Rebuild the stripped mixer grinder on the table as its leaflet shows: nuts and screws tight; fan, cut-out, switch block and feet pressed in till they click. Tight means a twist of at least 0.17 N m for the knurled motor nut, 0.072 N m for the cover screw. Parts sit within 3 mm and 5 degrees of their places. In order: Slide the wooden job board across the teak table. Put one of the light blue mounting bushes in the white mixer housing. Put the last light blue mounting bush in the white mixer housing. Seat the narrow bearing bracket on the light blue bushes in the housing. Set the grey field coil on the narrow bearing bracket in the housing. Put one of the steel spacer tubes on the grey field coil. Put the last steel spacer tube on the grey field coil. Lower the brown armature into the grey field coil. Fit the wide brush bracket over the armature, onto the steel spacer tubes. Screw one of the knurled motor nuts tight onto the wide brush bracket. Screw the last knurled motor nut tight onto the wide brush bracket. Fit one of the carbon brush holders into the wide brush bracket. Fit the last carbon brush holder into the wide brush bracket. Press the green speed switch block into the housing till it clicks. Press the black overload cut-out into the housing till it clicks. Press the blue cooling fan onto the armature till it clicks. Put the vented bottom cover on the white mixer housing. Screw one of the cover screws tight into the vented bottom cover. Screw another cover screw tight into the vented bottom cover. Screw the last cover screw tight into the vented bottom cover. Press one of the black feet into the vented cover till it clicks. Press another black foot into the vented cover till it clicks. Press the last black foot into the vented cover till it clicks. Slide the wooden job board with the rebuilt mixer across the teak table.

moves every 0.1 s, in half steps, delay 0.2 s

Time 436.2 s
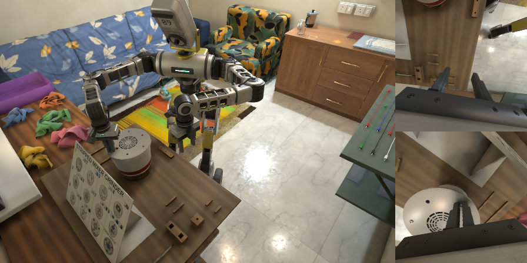C542 R402680423500600500400500501008e376632490 L486673418500600500575500566050e553621445

R500500500500614500500
R500500500500616500500
R500500500500616500500
R500500500500616500500
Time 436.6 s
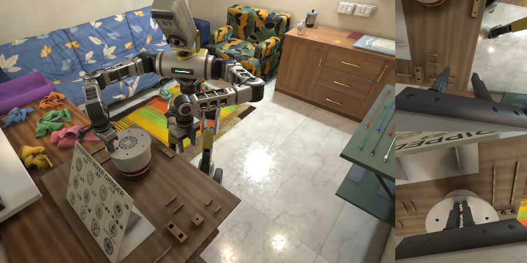C542 R402680423500600500429500571008e376632490 L486673418500600500575499566050e553621445

R500500500500616500500
R500500500500616500500
R500500500500616500500
R500500500500616500500
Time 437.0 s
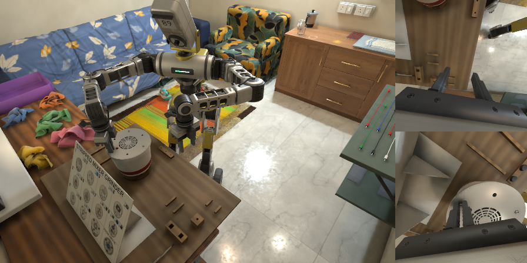C542 R402680423501600500507499600008e376632490 L486673418500600500575500566050e553621445

R500500500500614500500
R500500500500614500500
R500500500500616500500
R500500500501616502500
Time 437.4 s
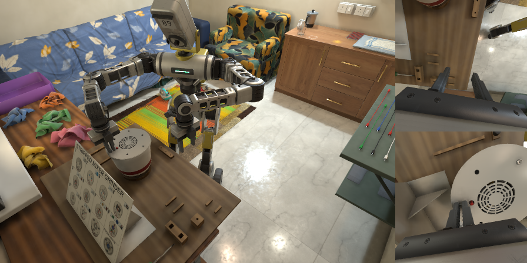C542 R402680423501600500580499561008e376632490 L486673418500600500575500566050e552621445

R500500500501616502500e499492503
R500500500498616501500
R500500500498616501500
R500500500500616500500
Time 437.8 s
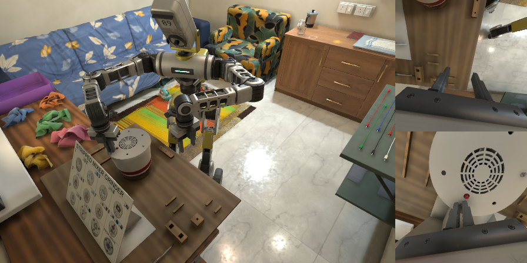C542 R402680423501600500598499480008e376632490 L486673418500600500575500566050e552621445

R500500500500616500500
R500500500500616500500
R500500500500616500500
R500502500500616500500
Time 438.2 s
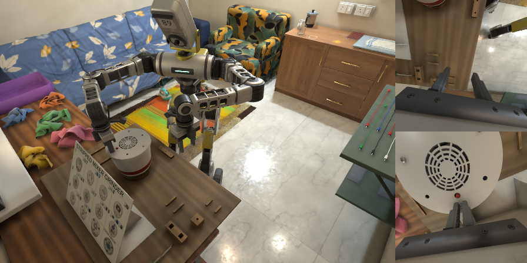C542 R402680423500600499549499413008e376632490 L486673418500600500575500566050e553621445

R500502500500616500500
R500502500500614500500
R500502500500598500500
R500502500500576500500
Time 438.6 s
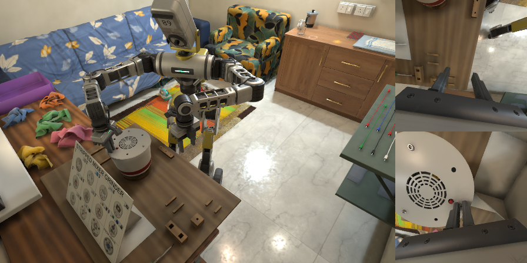C542 R402680423499600500467499406008e376632490 L486673418500600500575500566050e553621445

R500500500500546500500
hold
hold
R500500500500500500510
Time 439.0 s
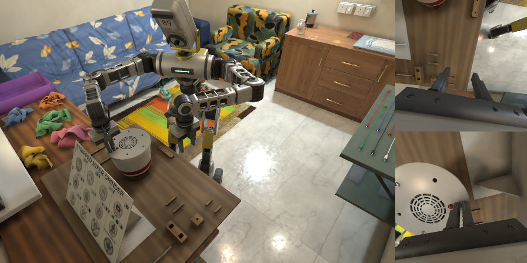C542 R402680423499600500427499431008e376632490 L486673418500600500575500566050e553621445

R500500500500500500505
hold
hold
R500500500500498500500
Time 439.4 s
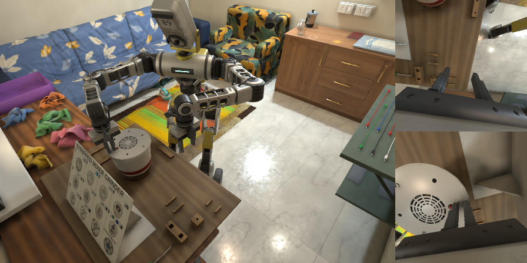C542 R402680423499600500427499432013e376632490 L486673418500600500575500566050e553621445

R500500500500474500500
R500500500500440500500
R500500500500412500500
R500500500502394499500
R500500500502386499500
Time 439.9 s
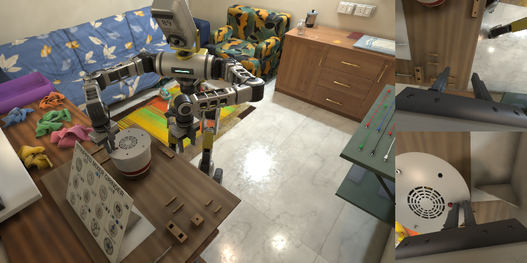C542 R402680423499600500450499413013e376632490 L486673418500600500575500566050e553621445

R500500500500384500500
R500498500500384500500
R500498500500384500500e498494504
R502500499500384500500
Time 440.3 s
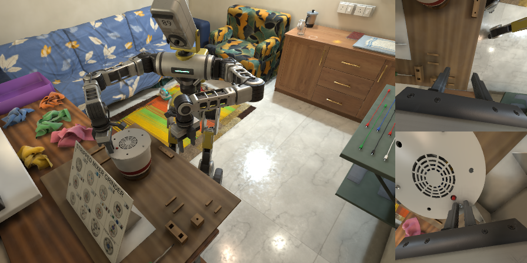C542 R402680423500600500530500405013e376633490 L486673418500600500575500566050e553621445

R500500500500386500500
R500500500500386500500
R500500500500384500500
R500500500500384500500
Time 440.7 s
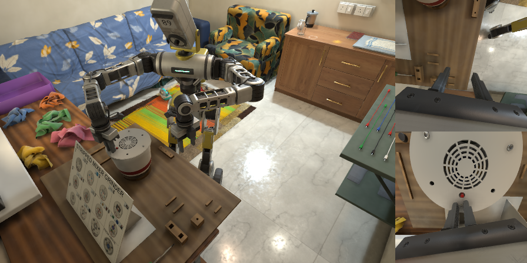C542 R402680423500600500592500460013e376632490 L486673418500600500575500566050e553620445

R500500500500384500500
R500500500500384500500
R500500500502384499500
R500500500502384499500
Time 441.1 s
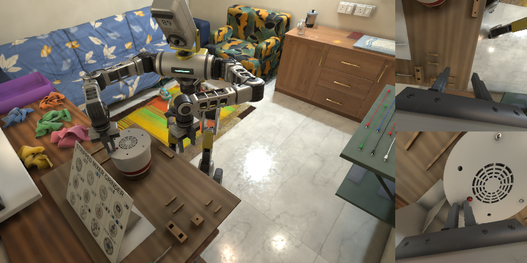C542 R402680423500600500590500543013e376632490 L486673418500600500575500566050e553620445

R500500500500384500500
R500500500500384500500
R500500500500384500500
R500500500500384500500
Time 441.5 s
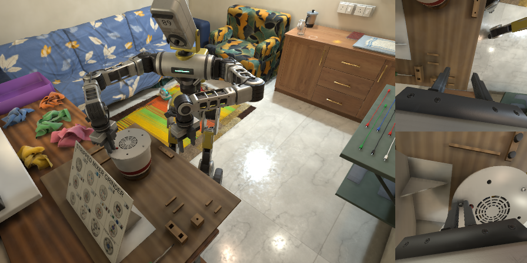C542 R402680423500600500517500599013e376632490 L486673418500600500575500566050e553620445

R500500500500384500500
R500500500502384499500
R500500500502384499500
R500500500500384500500
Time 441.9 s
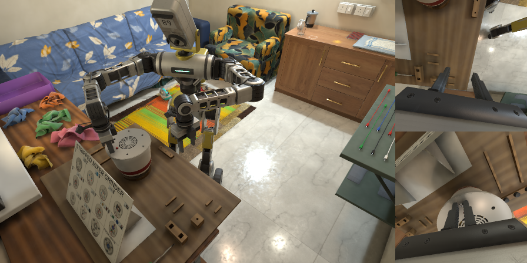C542 R402680423500600500445500584013e376632490 L486673418500600500575500566050e553620445

R500500500500386500500
R500500500500402500500
R500500500500424500487
R500500500500454500500
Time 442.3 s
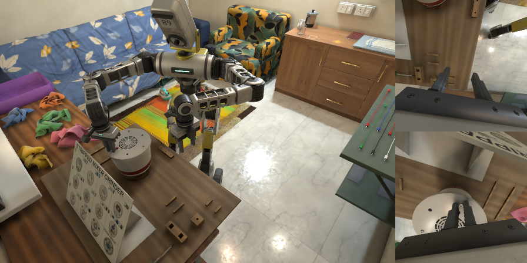C542 R402680423500600500401500515013e376632490 L486673418500600500575500566050e553620445

hold
hold
R500500500500502500500
R500500500500526500500
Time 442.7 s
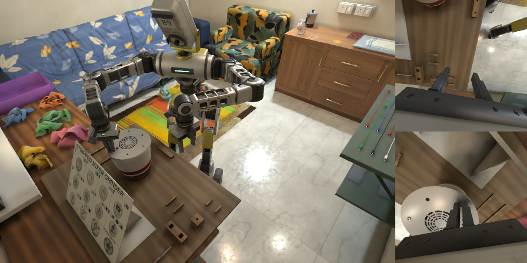C542 R402680423500600500401500487007e376632490 L486673418500600500575500566050e553620445

R500500500500560500500e500494500
R500500500500588500500
R500500500500606500500
R500500500500614500500
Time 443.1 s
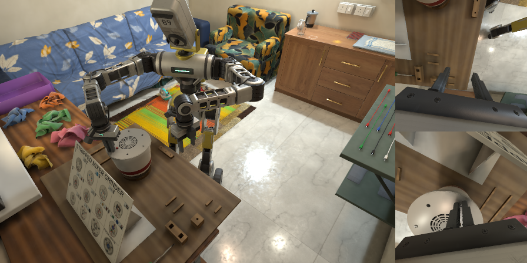C542 R402680423500600500401500517007e376632490 L486672418500600500576500566050e553620445

R500500500500616500500
R500502500500616500500
R500502500500616500500
R500502500500616500500
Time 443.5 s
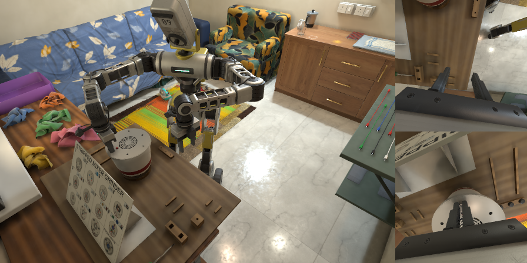C542 R402680423500600500446500584007e376632490 L486673418500600500575500566050e553620445

R500502500500616500500
R500502500500616500500e499496503
R500502500500616500500
R500502500500616500500
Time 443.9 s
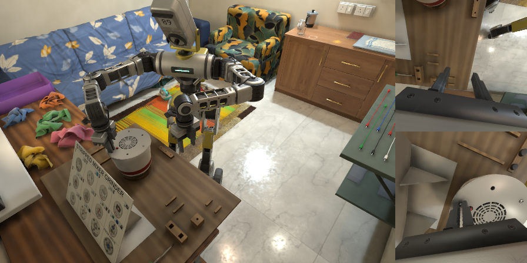C542 R402680423501600500528500596007e376632490 L486673418500600500575500566050e553620445

R500502500500614500500
R500502500500614500500
R500502500500616500500
R500502500500616500500
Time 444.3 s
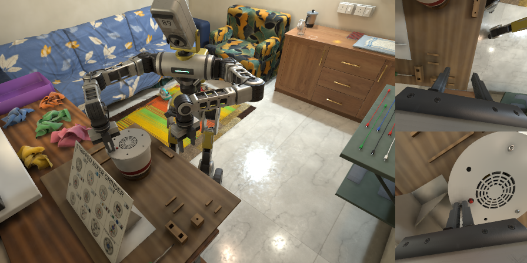C542 R402680423501600500590500543007e376632490 L486673418500600500575500566050e553621445

R500502500500616500500
R500502500500616500500
R500502500500616500500
R500502500500616500500
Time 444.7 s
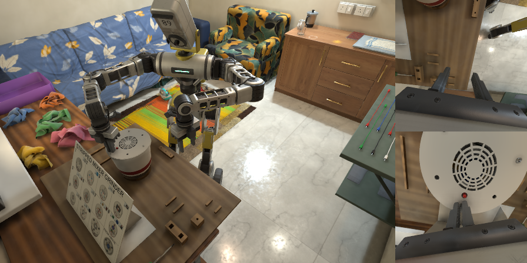C542 R402680423500600499587499450007e376632490 L486673418500600500575500566050e553621445

R500502500500616500500e500494500
R500502500500616500500
R500502500500616500500
R500502500500616500500
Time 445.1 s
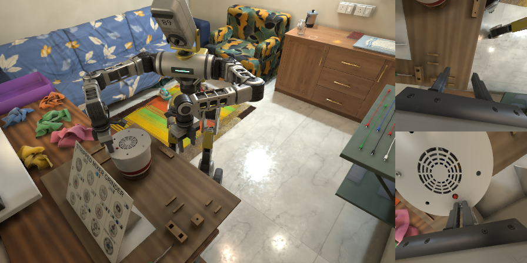C542 R402680423500600499519499402007e376632490 L486672418500600500576500566050e553620445

R500502500500614500500
R500502500500598500500
R500502500500576500500
R500502500500546500500
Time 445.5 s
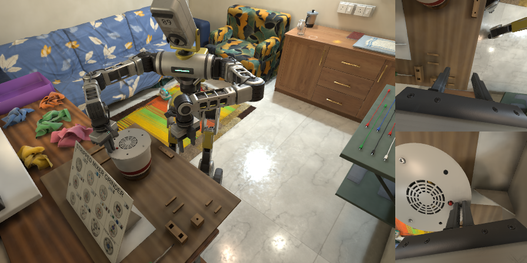C542 R402680423499600499443499418007e376632490 L486673418500600500575500566050e553620445

hold
hold
R500502500502500499510
R500502500502500499506
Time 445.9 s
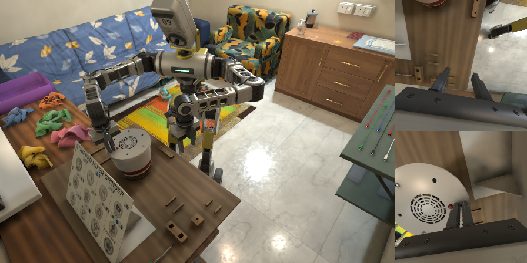C542 R402680423499600500427499432007e376632490 L486673418500600500575500566050e553620445

R500502500500498500500
R500500500500472500500
R500500500500440500500
R500500500500410500500
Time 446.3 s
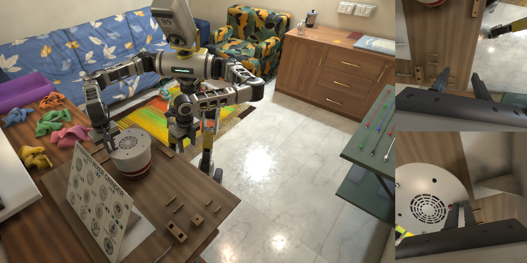C542 R402680423500600500429500430013e376632490 L486673418500600500575500566050e553620445

R500500500500392500500
R500500500500386500500
R500500500500384500500
R500500500500384500500
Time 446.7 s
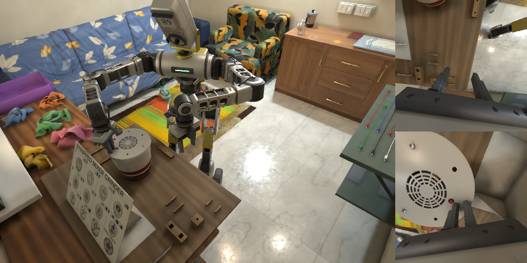C542 R402680423500600500489500401013e376632490 L486673418500600500575500566050e553620445

R500500500500384500500
R500500500500382500500
R500500500500382500500
R500500500500384500500
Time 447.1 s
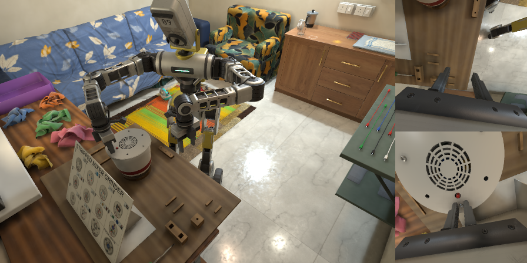C542 R402680423500600500568500427013e376632490 L486673418500600500575500566050e553620445

R500500500500384500500
R500500500500382500500
R500500500500382500500
R500500500502384499500
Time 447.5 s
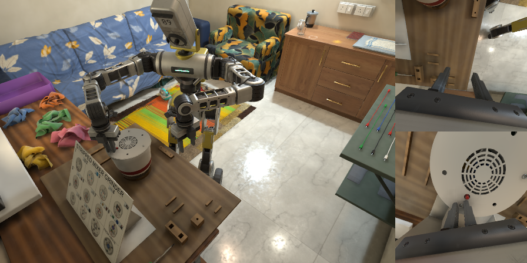C542 R402680423500600500600500504013e376632490 L486673418500600500575500566050e553620445

R500500500502384499500
R502500499500382500500
R502500499500382500500
R500500500500384500500
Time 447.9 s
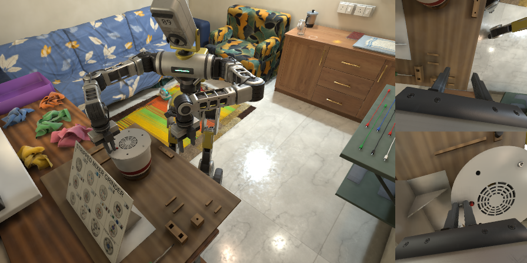C542 R402680423500600500562499578013e376632490 L486673418500600500575500566050e553620445

R500500500500386500500
R500500500500400500500
R500500500500422500487
R500500500500454500500
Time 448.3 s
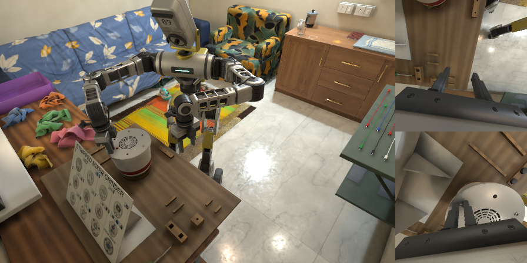C542 R402680423500600500475500597013e376632490 L486673418500600500575500566050e553620445

hold
hold
hold
R500500500500528500500
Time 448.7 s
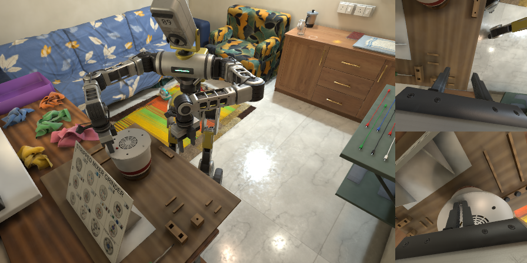C542 R402680423500600500456500590008e376632490 L486673418500600500575500566050e553620445

R500500500500562500500
R500500500500592500500e501492502
R500500500500610500500
R500500500500618500500
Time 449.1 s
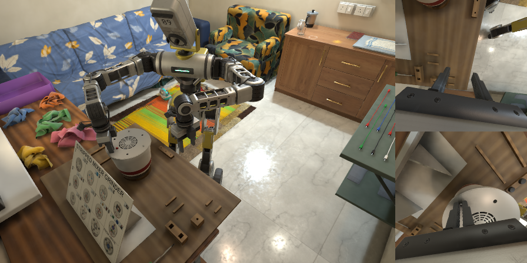C542 R402680423500600500485500599008e376633490 L486673418500600500575500566050e553620445

R500500500500620500500
R500500500500620500500
R500500500500620500500
R500500500500620500500
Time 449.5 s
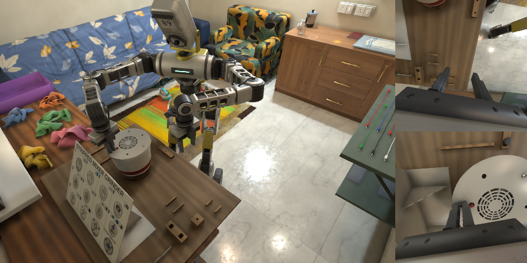C542 R402680423500600500565500576008e376632490 L486673418500600500575500566050e553621445

R500500500500622500500
R501500502500622500500
R501500502500620500500
R501500502500620500500
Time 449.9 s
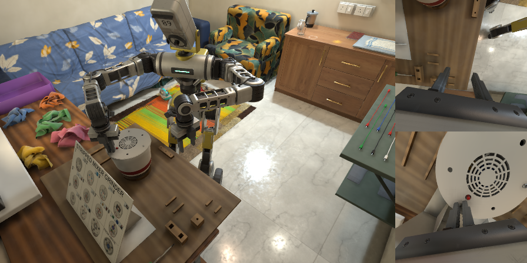C542 R402680423500600500600500497008e376632490 L486673418500600500575500566050e553621445

R501500502500620500500
R501500502500620500500
R501500502500620500500
R501500502500604500500
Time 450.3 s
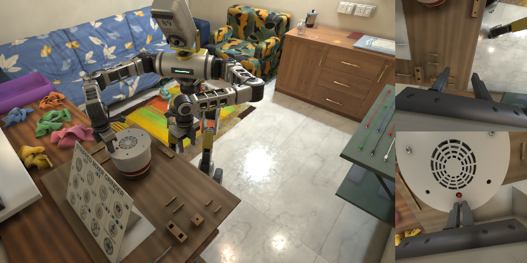C542 R402680423500600500561500421008e376632490 L486673418500600500575500566050e553621445

R500500500500580500500
R500502500500548500500
hold
hold
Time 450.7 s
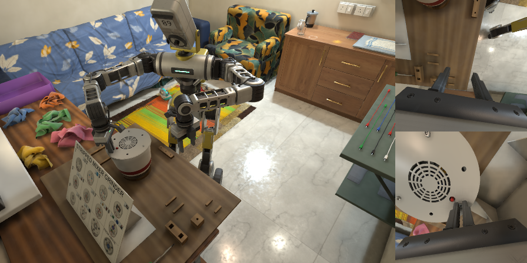C542 R402680423500600500498500400008e376633490 L486673418500600500575500566050e553621445

R500502500500526500500e500494500
R500502500500552500500
R500502500500572500500
R500502500500580500500
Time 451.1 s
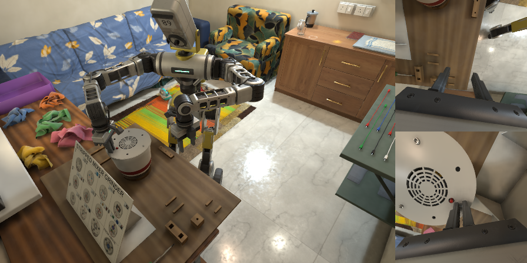C542 R402680423500600500481500402008e376632490 L486673418500600500575500566050e553621445

R500502500500572500500
R500502500500556500500
R500502500500530500500
R500502500500510500500
